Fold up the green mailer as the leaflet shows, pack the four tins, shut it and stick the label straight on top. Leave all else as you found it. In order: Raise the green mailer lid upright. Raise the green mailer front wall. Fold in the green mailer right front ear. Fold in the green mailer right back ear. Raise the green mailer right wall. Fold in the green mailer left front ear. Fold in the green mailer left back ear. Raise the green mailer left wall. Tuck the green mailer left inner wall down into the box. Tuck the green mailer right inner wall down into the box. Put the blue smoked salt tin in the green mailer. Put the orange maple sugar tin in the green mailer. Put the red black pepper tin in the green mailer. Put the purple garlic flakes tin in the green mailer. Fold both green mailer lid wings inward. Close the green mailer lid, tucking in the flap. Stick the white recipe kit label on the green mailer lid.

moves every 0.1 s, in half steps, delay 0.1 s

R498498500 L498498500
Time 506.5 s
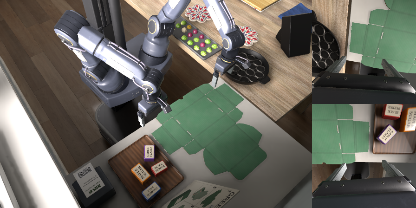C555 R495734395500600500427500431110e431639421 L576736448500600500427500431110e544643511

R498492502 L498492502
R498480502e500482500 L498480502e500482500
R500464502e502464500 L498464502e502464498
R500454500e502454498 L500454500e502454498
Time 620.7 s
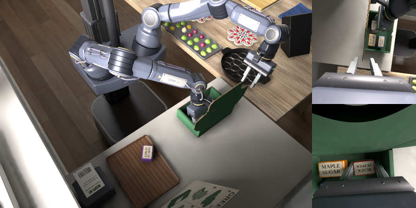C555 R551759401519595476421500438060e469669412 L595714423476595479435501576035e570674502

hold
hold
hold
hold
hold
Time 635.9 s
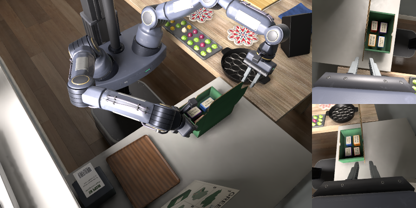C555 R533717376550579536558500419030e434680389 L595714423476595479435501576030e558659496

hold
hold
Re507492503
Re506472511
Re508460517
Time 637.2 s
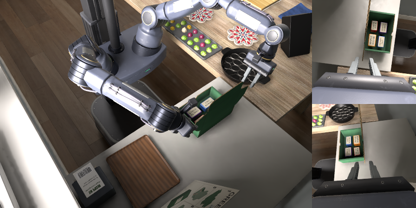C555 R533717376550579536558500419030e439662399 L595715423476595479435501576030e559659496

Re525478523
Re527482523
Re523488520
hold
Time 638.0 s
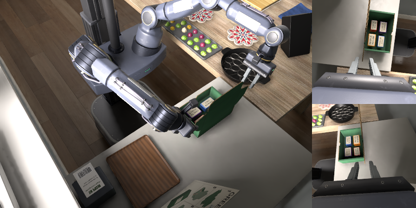C555 R535720377549579537558501419030e445658404 L594717422475595481437499578030e559660495

R527544523 L484552491
R516524517 L487532497
hold
R498500500
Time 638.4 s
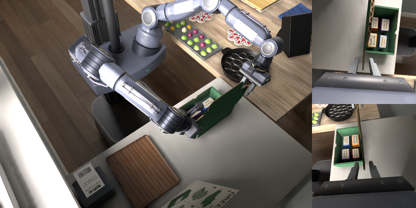C555 R540728380549579537558501419030e449662404 L592726420475595482438498579030e560663493

hold
hold
hold
R496498501
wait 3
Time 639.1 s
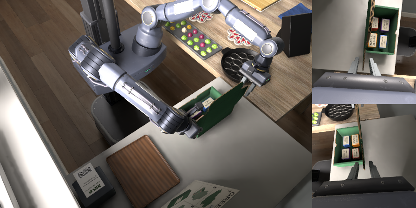C555 R540728380549579537558501419030e449662403 L592726420475595482438498578030e560663493

R498500500500500500469 L498498500500500500470
hold
hold
R497498503
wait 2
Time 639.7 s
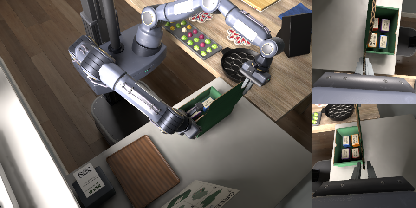C555 R540728380549579537558502419003e449662403 L592726420475595482438498578003e559663493

hold
hold
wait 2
R497498507498516498500 L493498508498486498500
R494498511495530497500 L488498513495470497500
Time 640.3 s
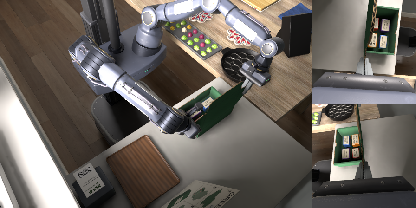C555 R540728380551579534555501416002e448660404 L592726421476595481435499576002e559661495

R491498516495536495500 L485498516495462497500
R491498516495538497500 L486498511495462497500
R493498516497538497500 L486500509495464497500
R493500516497536495500 L486500509495462497500
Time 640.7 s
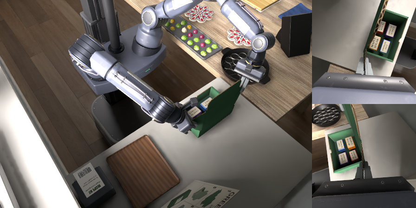C555 R538728383560578516530497405002e441650410 L590726423485595472417503556002e556652503

R495500515495536495500 L486500509493462497500
R495500515497536495500 L484500510493462497500
R496500517497536495500 L483500508494464499500
R497500515497536495500 L485500507494464499500
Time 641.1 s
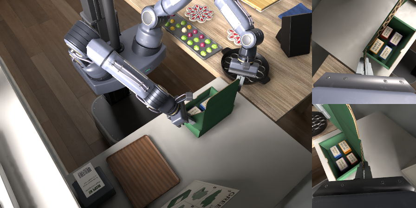C555 R537729386566575498504493400002e438642417 L587726425495593464405507531002e551645508

R499502516497536495500 L485500505494462499500
R499502516497534495500 L485500505494464499500
R499502516499536494500 L483502506492464500500
R499502516498536492500 L483502506492464500500
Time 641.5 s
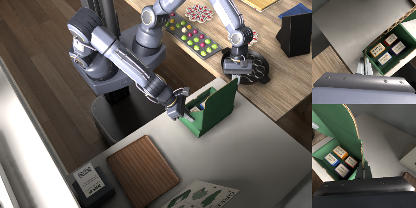C555 R537729389566572478477492403002e443637427 L584727426506591459400508503002e545639511

R501502514498534492500 L484502503492464502500
R503502514499534494500 L484502501492464502500
R503504514498534492500 L486502501492466502500
R503504514500536492500 L486502501492466502500
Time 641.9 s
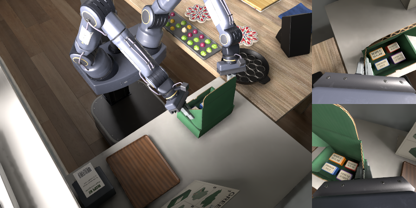C555 R537730392562567461452493412002e453634443 L581728426517589457403507476002e538635511

R505504513500536492500 L484502501490464502500
R505504513500534492500 L485502499490464502500
R504504511500536492500 L485502499491464504500
R504504511500534492500 L485502497491464504500
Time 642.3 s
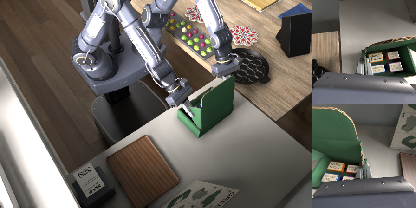C555 R538730394554564445430497428002e465637464 L579728426527586457413503451002e531632507

R504506511498532490500 L485502497490464502500
R502508510495528487500e550554591 L485504499488468501500
R496514509486518483500e519518514 L487510505482480494500
R490518510475508481500e502492451 L486518511476494485500
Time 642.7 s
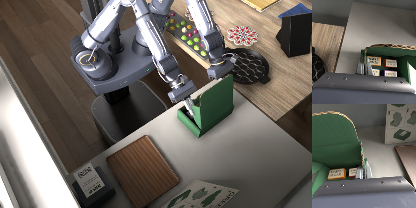C555 R539732397548555432418502443002e474645481 L576730426538580454425498434002e521630501

R486520511471500480500e511502445 L484522514475500479500
R488522511471496480500e531528475 L487522515475502479500
R490522510470494482500e544546497 L489522517475504477500
R490520510470494484500 L491522516477506476500
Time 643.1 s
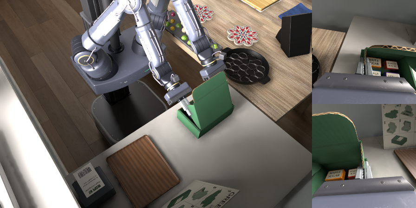C555 R536736399557531424419502441002e479649473 L574734429549562439423497436002e508632489

R493512506481496490500 L494512509486504484500
L497504505
hold
hold
L498500500500500500518
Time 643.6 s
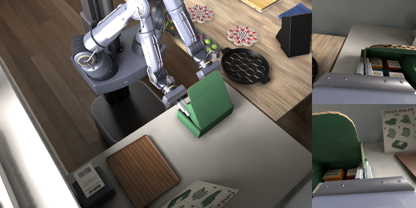C555 R536738400560523423421501439002e483654474 L573736430552554434422499437002e506636483

hold
hold
hold
hold
hold
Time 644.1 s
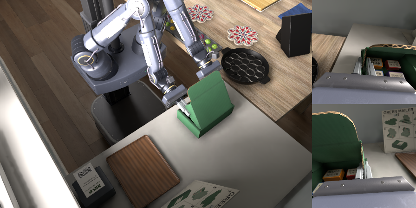C555 R536738400560523423421501439002e483654474 L573736430552554434422499437020e507636483

hold
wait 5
L485486517
L463462547499500496500
L458456552
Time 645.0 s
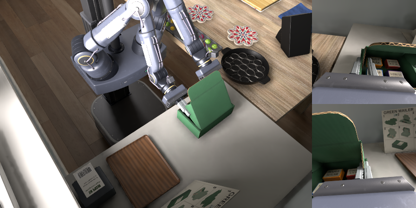C555 R536738400560523423421501439002e483654474 L570732434553554434422500437020e504632488

L475476528
hold
hold
hold
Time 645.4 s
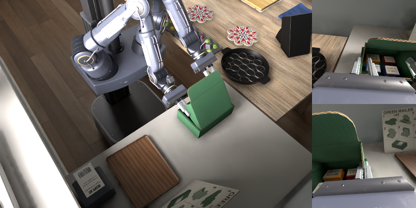C555 R536738400559523423421501439002e483654474 L567730438553553434422500437020e502630493

L496498501
L499496504502500500530
L515486521514506499500
L533476540527510500500
L541472550535512501500
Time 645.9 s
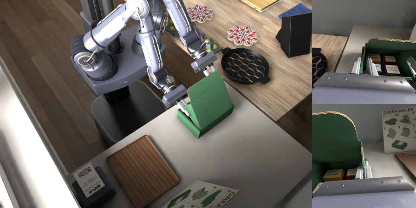C555 R536738400560523423421501439002e483654474 L569728441551558436420504440034e505626502

L539472547536514498500
L528470535535518499500
L518470519530522498500
L511466506528524496500
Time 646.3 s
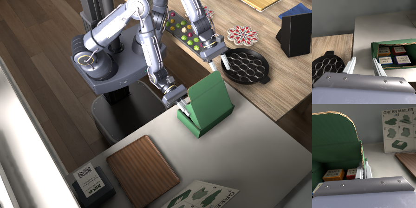C555 R536738400559523423421501439002e483654474 L577722449545572447414518452050e517624525

L503464497528526496500
L496464491526528498500
L491468486524530499500
L491468486524532499500
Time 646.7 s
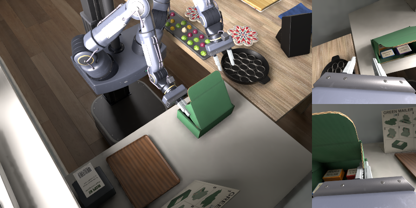C555 R536738400559523423421501439002e483654474 L578715448536581454407527475050e522626532

L493468485524530497500
L493468485524530497500
L490468482524530497500
L490470480522530497500
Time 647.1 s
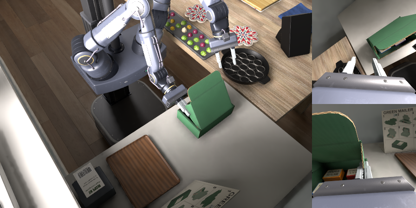C555 R536738400559523423421501439002e483654474 L577709445528588462405531501050e524626529

L484474475522530497500
L477476468522532497500
L469480460520534498500
L460486449518534496500
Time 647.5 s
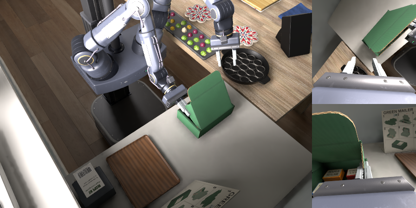C555 R536738400559523423421501439002e483654474 L573703439522593471409530528050e525627521

L450492439516534497500
L445494434516536497500
L445496434514536497500
L445496432514536497500
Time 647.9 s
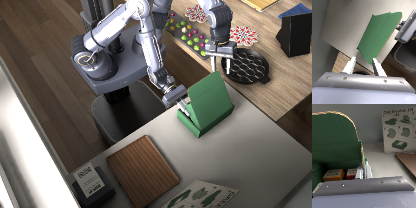C555 R536738400559523423421501439002e483654474 L564702426517596477420527554050e526629509

L443498433514534497500
L441508435512530497500
L438518442510524500500e482522434
L445532461506514499500
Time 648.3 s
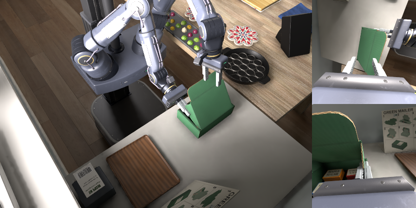C555 R536738400559523423421501439002e483654474 L552703412514598483436522573050e524634495

L453540481
L466540505
L477534517
L483538518
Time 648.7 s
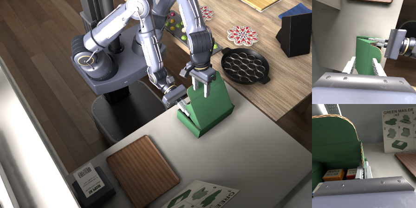C555 R536738400560522423421501439002e483654474 L543711409514598484439521576050e521634493

L488546511
L496550501
L503550493501500504500
L508544488508500510500
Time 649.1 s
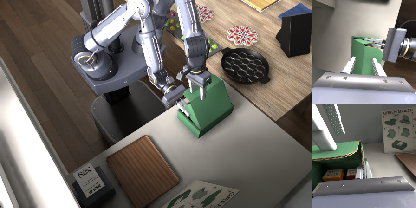C555 R536738400560522423421501439002e483654474 L542719410513598485439520577050e522635491

L510540488518500517500
L510536488527498519500
L508530490527498519500
L507518492517500515500
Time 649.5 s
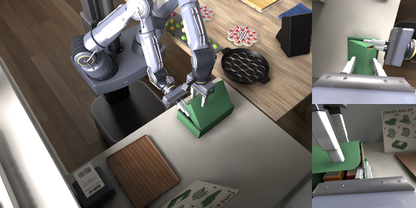C555 R536738400559522423421501439002e483654474 L544726408501600499437501578051e527645479

L504508499
hold
hold
L502500500
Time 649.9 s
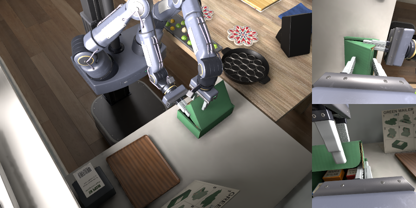C555 R536738399559523423421501439002e483654474 L544728407496600505438494578051e528647478

R498498502500500500514
hold
hold
hold
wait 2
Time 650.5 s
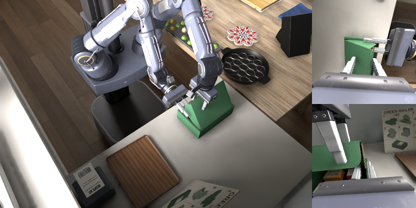C555 R536738400559523423421501439016e483654474 L544728407496600505438494578051e528647478

hold
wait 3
R486496513
R469488537
R454482543
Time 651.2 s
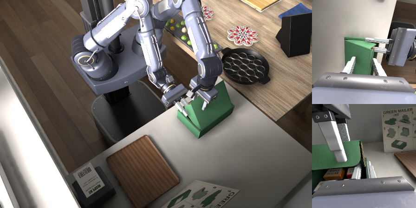C555 R533737403559523423421501439016e481652476 L544728407496600505438494578051e528647478

R439482529
R429486501
R426490471
R424494453 L499506504495500495500
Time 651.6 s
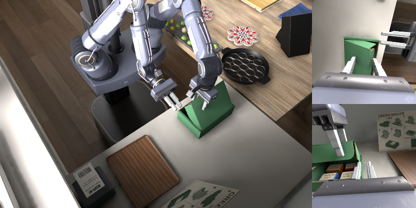C555 R519734404560523423421501439016e476647475 L544728407496600504438495578051e528647478

R419494448 L492514512485500487500
R439494462 L488522519478502482500
R470496482 L486526521475502481500
L488530519475500479500
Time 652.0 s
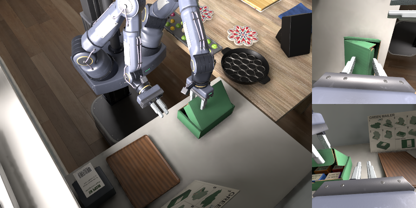C555 R507733396560523423421501439016e475645465 L542732410508599490439512578052e525640485

R498498502 L489532517475500479500
L491532514477500480500
L492534512475500481500
L494528509481500486500
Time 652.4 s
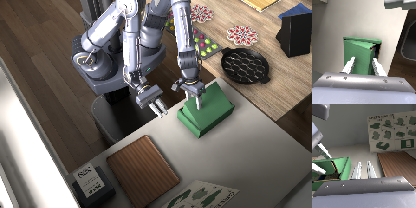C555 R507733396559523423421501439016e475645465 L541738412523593472442536573052e517635489

hold
hold
hold
L498502502512500508500
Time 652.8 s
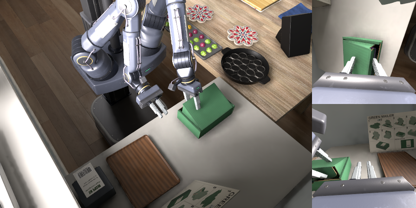C555 R507733396559523423421501439016e475645465 L540740413525591468444541572052e515634489

L497502505522502516500
L497504505527502519500
L497506505525500519500
L497506503517500513500
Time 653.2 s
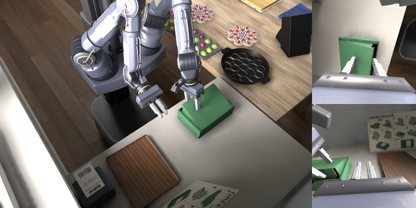C555 R507733396559523423421501439016e475645465 L540740413514597482440523577052e522637487

hold
hold
hold
R488508482512504491510 L490504512507500505526
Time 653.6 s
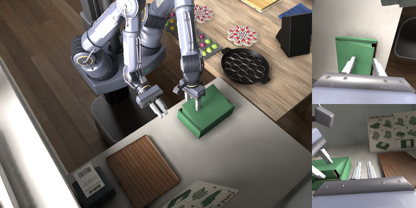C555 R507733396559523423421501439016e475645465 L540741414513598484440520577052e523638486

R478516464523506483500e491498439 L482508522510500508500
R472518455526508478500 L485506517
R472512457526508476500 L491502508505502503500
R470506455525508474500
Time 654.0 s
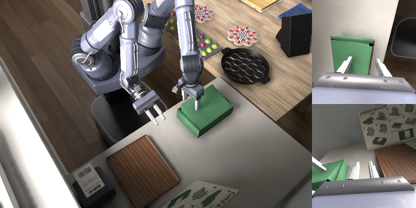C555 R502737387559528424419523446026e472644451 L538742417509599489440515578078e524638487

R470500453523508473500 L498498500502500502500
R466498454523508473500 L498506502505500505500
R464498457523510473500 L497518505510500508500
R458500456523510473500 L497522505510500508500
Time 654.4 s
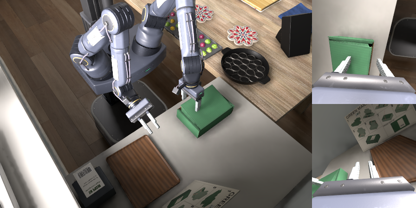C555 R496737377560529425423547457026e463643436 L537743417506600492440510579078e525640485

R454500457522510471500e453502443 L498522502508500507500
R448498458520510471500e452502447 L498514502
R445498461521510473500e448502450 L500500502
R441498464521510473500e445502453 L504464499
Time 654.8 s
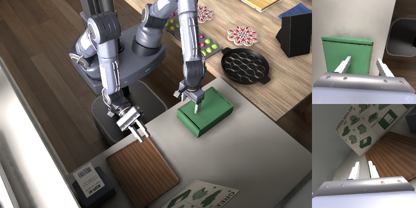C555 R485737368560529426432568472026e452643425 L537746417503600496439505579078e527642483

R435498465520510471500e441504455 L511432496502500502500
R430498468520512471500 L536432486505500503500
R426500471519512473500 L563456478508498507500
R423500476519512473500 L578470473510498508500
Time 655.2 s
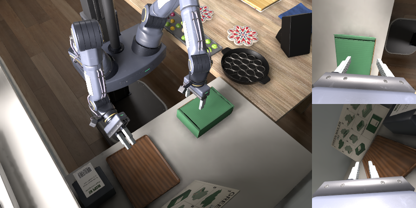C555 R471737361560528425447584489026e439643416 L545734414501600499439501579078e529642484

R418498481518512472500 L580472471510500508500
R411498486520512471500e440504478 L582472470509502506500
R408498491520512471500e441504484 L576474473509500506500
R403494498517512474500e440502488 L548484484
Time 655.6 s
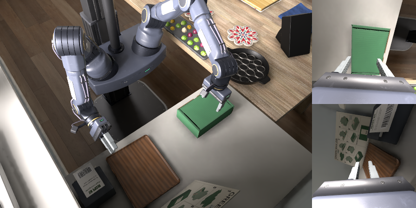C555 R453737357559527424465594506026e426644411 L561728408495600507439492579078e536654475

R401490505515512474500e440500495
R396486510513512475500e440498498
R402488509512512479500e447502499 L500498502
R422502488505508487500e466518483
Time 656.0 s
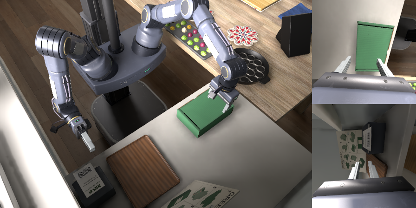C555 R433735358557525422481597517026e416644411 L563728407495600507439491579078e537656474

R450518466499502494500e488538462
R463528453497500497500
R466526456495500497500
R478514474
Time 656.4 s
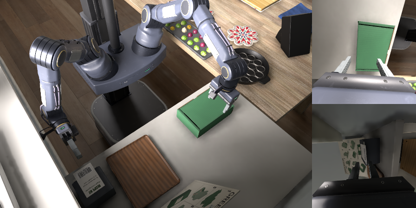C555 R422740349557522420487598517026e410652403 L564728407495600507439491579078e537656474

hold
R500498502
hold
hold
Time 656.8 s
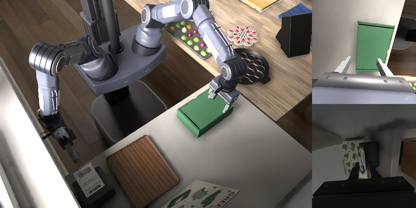C555 R421740348557521420487598517026e410654402 L564728407495600507439491579078e537656474

hold
hold
R503496503 L503500503
hold
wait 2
